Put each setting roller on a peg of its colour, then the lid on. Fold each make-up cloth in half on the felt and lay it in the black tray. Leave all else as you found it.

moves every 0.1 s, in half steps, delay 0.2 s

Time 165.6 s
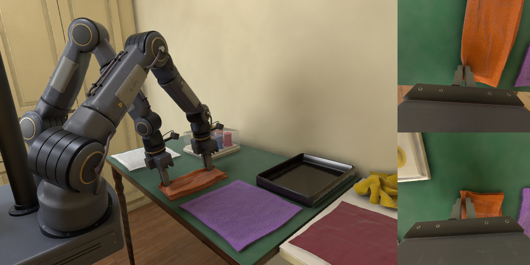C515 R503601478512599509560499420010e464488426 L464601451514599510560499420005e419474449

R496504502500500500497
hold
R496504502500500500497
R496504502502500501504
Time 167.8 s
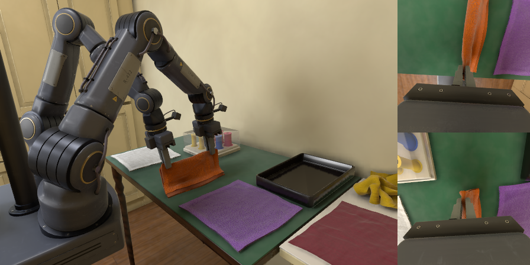C515 R507581474512599511560502420009e463478415 L468581446515599506560497420004e406466454

R532454485506498499500 L532454482492502494500
R541456487506498499500 L541458484491502493500
R550462489506500499500 L552462486489502494500
R555466492507500498500 L558468488489502494500
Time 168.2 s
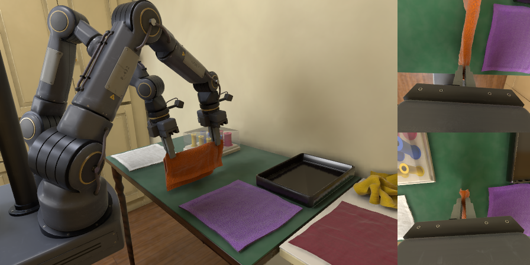C515 R512571470512598514561504421009e464474408 L473571442518598502559491420004e402464455

R553470494508498496500 L557472489491502493500
R549472496507498498500 L553474491491502493500
R539478496506500499500 L543478491492500494500
R530484498504500498500 L533482493494500495500
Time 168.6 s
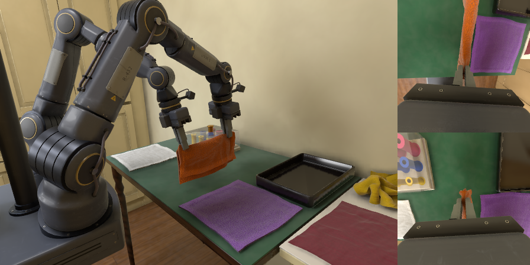C515 R525563468513597519562507421009e470475403 L486563440523597494557482420004e407467458

R520488498 L521486496
R511492499 L510492497497502498500
L504496498
R500498500
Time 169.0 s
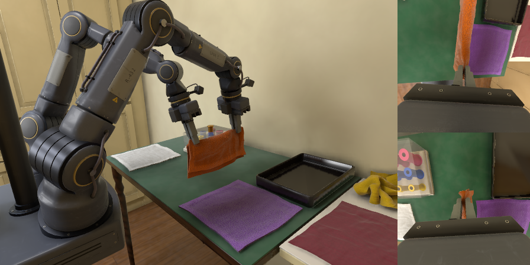C515 R531560467514597521562508422009e471475402 L493560439526596491556478420004e409468459

hold
hold
hold
hold
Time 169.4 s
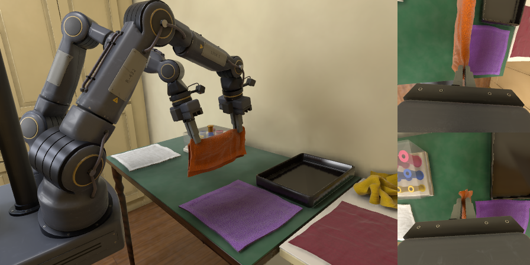C515 R532560467514597521562508422009e472476402 L494560439526596490555477420004e409468459

B503494500
B509482500
B517467500
B522456501
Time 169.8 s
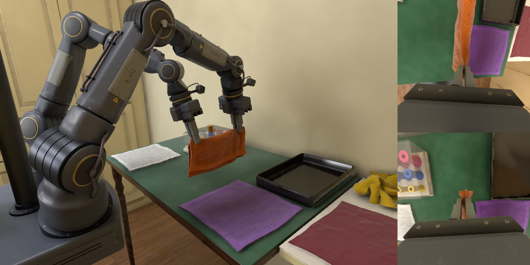C515 R532559467514597521562508422009e472476402 L494559439526596490555476420004e410468459

B526449501
R500498497 B526448501
R493494502501500498500 L493496499 B526449500
B522457500
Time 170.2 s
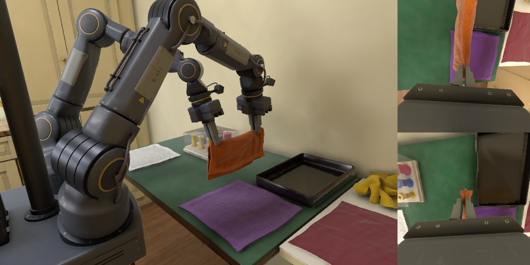C515 R549560459513597521562508422009e489476394 L511560430526596490556477420004e427468451

B517466500
B511479500
hold
hold
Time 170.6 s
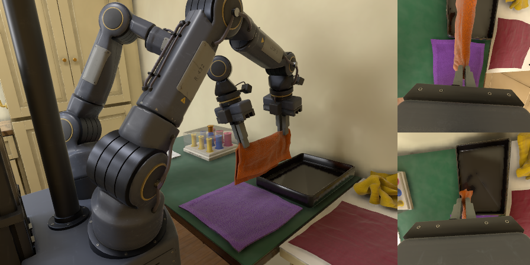C515 R568560450514597522562509422009e508476385 L530560421526596490556477420004e445468442

hold
hold
hold
hold
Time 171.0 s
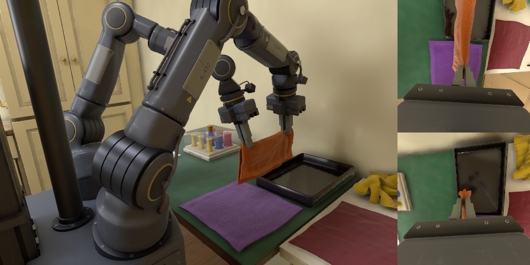C515 R569559450514597521562508422009e509475384 L531559421527596490556476420004e447468441

hold
R497498500
hold
hold
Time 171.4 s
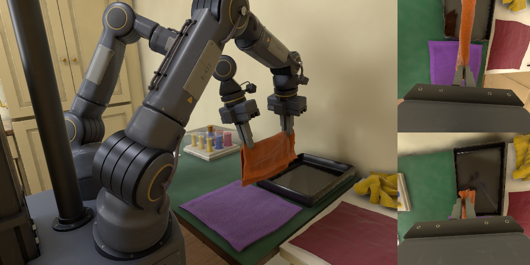C515 R570560449514597521562508422009e510476384 L532560420526596490556477420004e447468441

hold
hold
hold
hold
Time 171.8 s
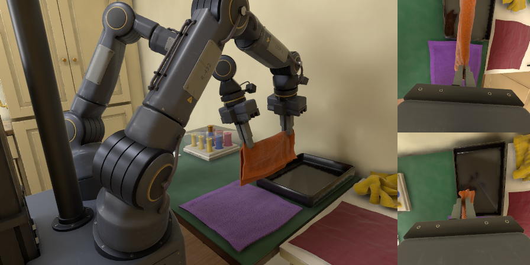C515 R570560449514597521562508422009e510476384 L532560420526596490556477420004e447468441

hold
hold
hold
hold
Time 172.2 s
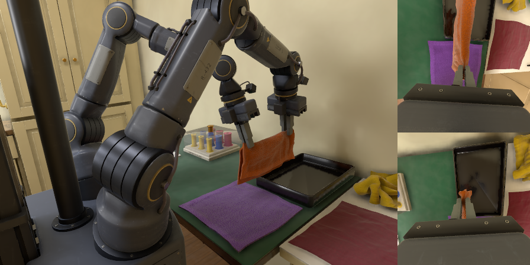C515 R570560449514597521562508422009e510476384 L532560420526596490556477420004e447468441

hold
hold
hold
hold
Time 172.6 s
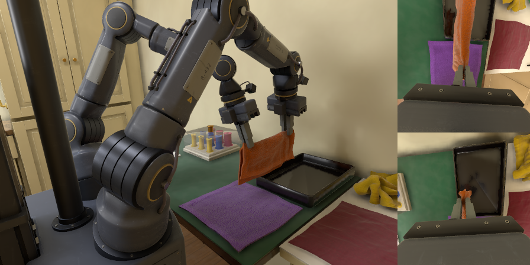C515 R570560449514597521562508422009e510476384 L532560420526596490556477420004e447468441

hold
hold
hold
hold
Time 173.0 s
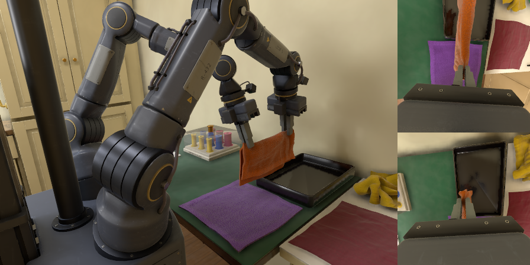C515 R570560449514597521562508422009e510476384 L532560420526596490556477420004e447468441

hold
hold
hold
hold
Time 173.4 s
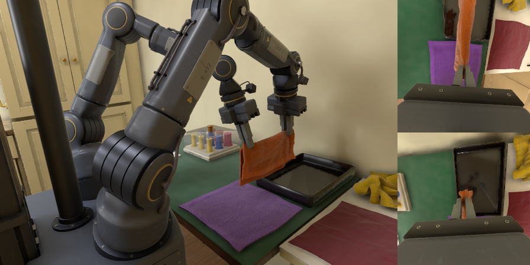C515 R570560449514597521562508422009e510476384 L532560420526596490556477420004e447468441

hold
hold
hold
hold
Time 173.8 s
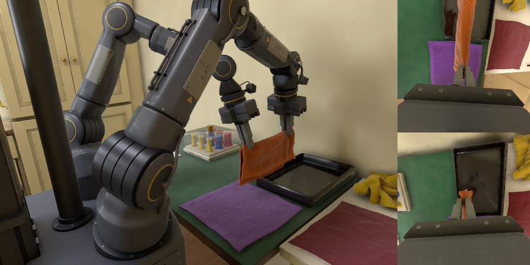C515 R570560449514597521562508422009e510476384 L532560420526596490556477420004e447468441

hold
hold
hold
hold
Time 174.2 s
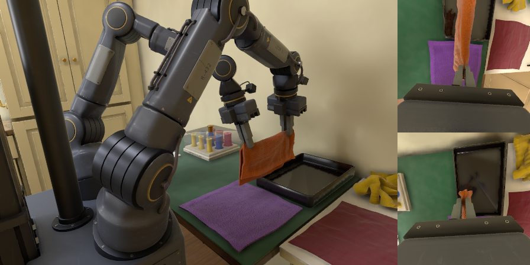C515 R570560449514597521562508422009e510476384 L532560420526596490556477420004e447468441

hold
hold
hold
hold
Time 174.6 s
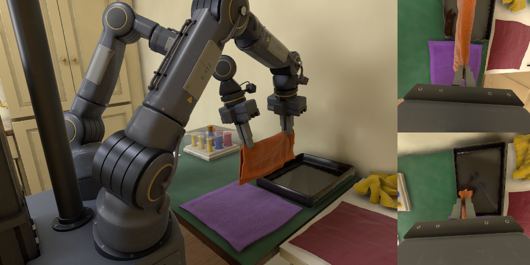C515 R570560449514597521562508422009e510476384 L532560420526596490556477420004e447468441

hold
hold
hold
hold
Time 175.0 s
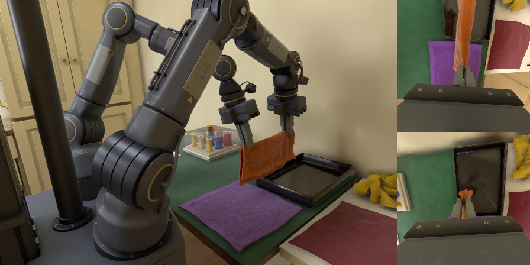C515 R570560449514597521562508422009e510476384 L532560420526596490556477420004e447468441

hold
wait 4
R500498500 L500498500
R504496501 L504498501
R510496500 L510498500498500499500
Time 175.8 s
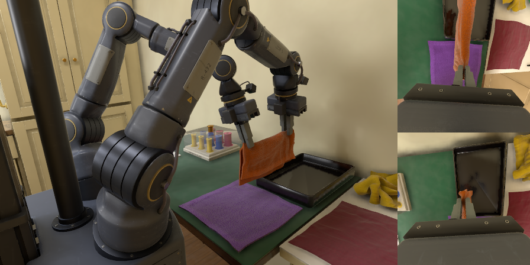C515 R570560449514597521562508422009e510476384 L532560420526596490556477420004e447468441

R514496501503500500500 L516496500497500498500
R522496502504500498500 L522494502495502496500
R529494502504498498500 L529492502497502495500
R536492503507498498500 L536492503497500495500
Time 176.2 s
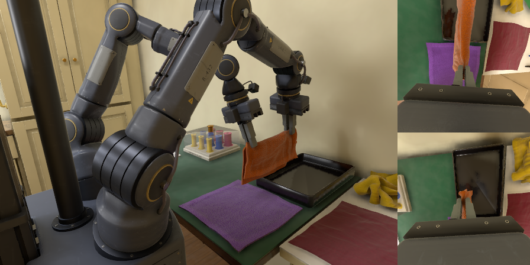C515 R572559449514596522562509422009e511477384 L534559421527596489555475420004e449469441

R543492504507498498500 L542492502494500495500
R547490505507500498500 L546490503492502494500
R550490504507500498500 L549490506492502494500
R552490506510498497500 L550488504493502492500
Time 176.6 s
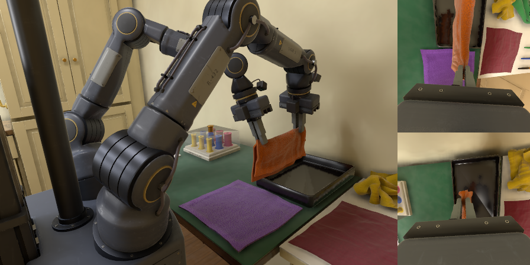C515 R582558450515595527563512423009e517481384 L544558421531594485554470421004e454473443

R553490504510498497500 L552490503493502492500
R548492500508498496500 L550492499493502492500
R544494499507500498500 L544496499492502494500
R540498498504500498500 L538498497
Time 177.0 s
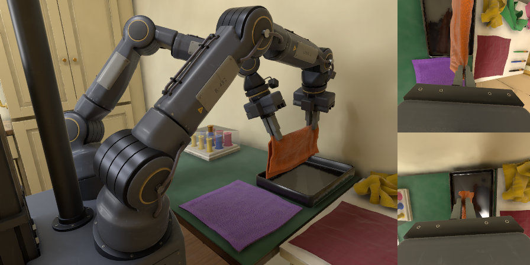C515 R592556451516593532564515424009e521485384 L554556422534592481551465422004e459477444

R538500497 L537500496
R536504493 L536504493
R536506490 L536506490
R536506490 L534506489
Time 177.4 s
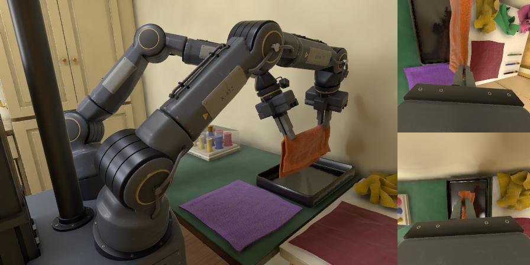C515 R602557450517593534564516425009e528494385 L564557421536591478550462422004e467484444

R534508489 L534506489
R532510489 L532508489
R527510491 L529512490
R519514492 L519514492
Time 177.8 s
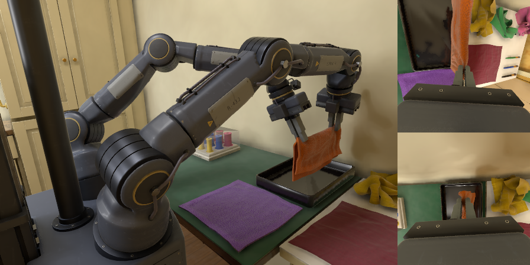C515 R609558448516593534564516425009e532500386 L571558419536591478550462422004e472490442

R511520496 L511518496
R504522498 L504522498
R498522499 L498524499
R496522499 L496522499
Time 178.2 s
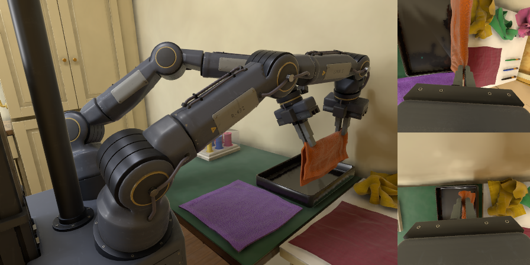C515 R613562447517593534564516425009e535506387 L575562418536591478550462422004e477496439

R497518500 L497516500
R497512500 L497512500
R497508500 L497508500
hold
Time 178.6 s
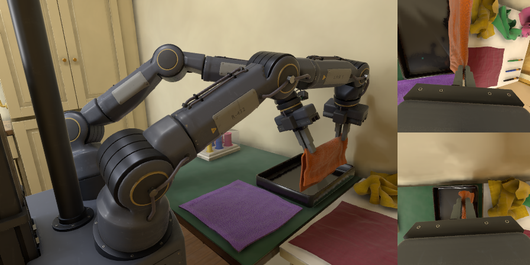C515 R614567447517593534564516425009e536507387 L576567418536591478550462422004e478497439

hold
hold
hold
hold
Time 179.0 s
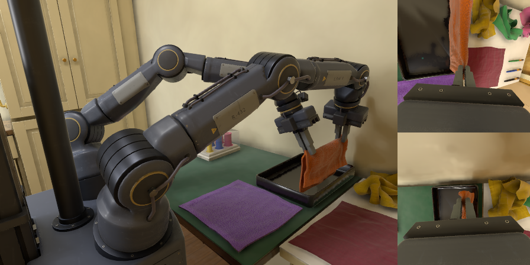C515 R614568447517593534564516425009e536508387 L576567418536591478550462422004e478498440

R493498502 L494498501
hold
hold
hold
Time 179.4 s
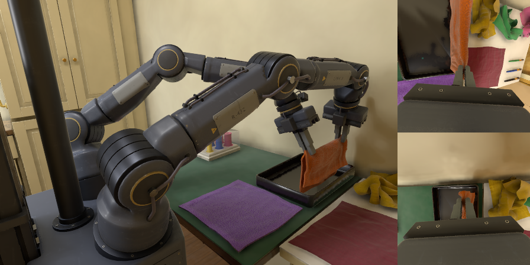C515 R613568447517593534564516425009e536507387 L575567418536591478550462422004e478498440

hold
hold
hold
hold
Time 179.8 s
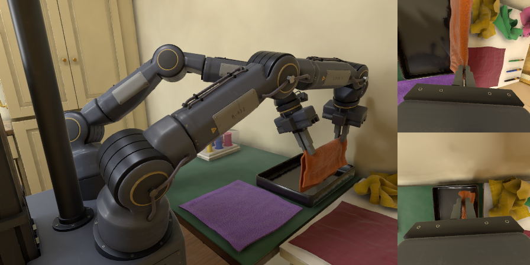C515 R613568447517593534564516425009e536507387 L575567418536591478550462422004e478497440

hold
hold
R497500500 L497500500
R496502502 L496502502
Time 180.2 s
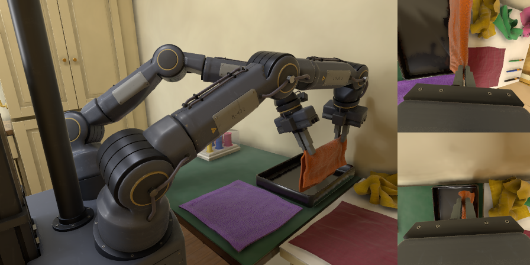C515 R613568447517593534564516425009e536507387 L575567418536591478550462422004e478497440

R496508505 L495508503
R495514506 L494514508
R493518509 L493518509
R491518511 L491520511
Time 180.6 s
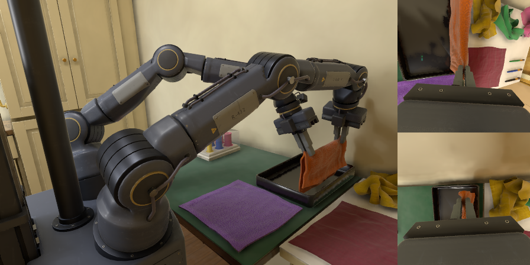C515 R613569447517593534564516425009e536508387 L575569419536591478550462422004e478498440

R487520513502500501500 L489520514500498497500
R486520514 L486522517
R482522519 L482522519
R483522522 L481522521
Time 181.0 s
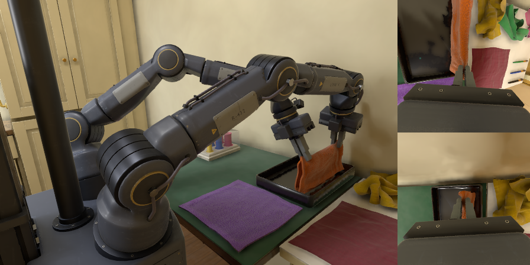C515 R611574450516593534564517425009e536509388 L573574422537590479550461423004e477497443

R480524522 L481522521
R481522521 L481522521
R481522521 L481524521
R484522520 L482522519
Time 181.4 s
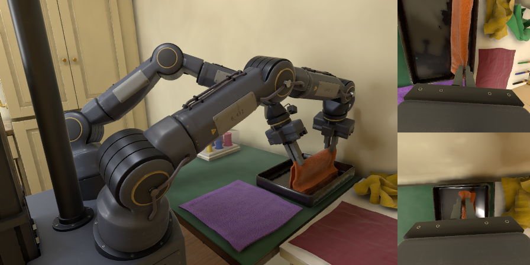C515 R608580455516593534564517425009e535509391 L570579426537590479550461423004e476496446

R482522519 L483522518
R482520519 L483520518500500503500
R483518518500500497500 L485520516
R486518514 L485520516503500502500
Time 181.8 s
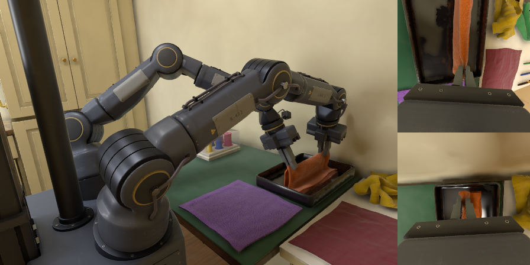C515 R605584458516593534564517425009e534511393 L567584430537590479550461423004e475496449

R487516513 L485520516503500502500
R486516514498500499500 L486518514503500502500
R485518516 L486518514503500502500
R485520516 L486518514503500502500
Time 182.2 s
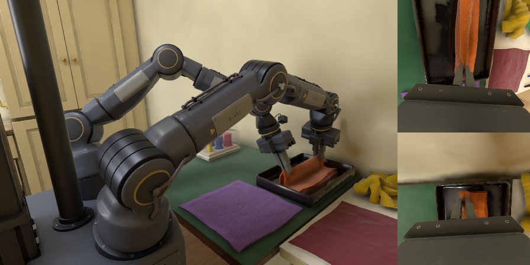C515 R603588462517592534564516425009e533511395 L565588433535592481551464422004e475497450

R486518514500502500500 L486520514503498502500
R489516514498502499500 L486518514503498502500
R487518513 L486518514503500502500
R486518514 L486518514503500502500
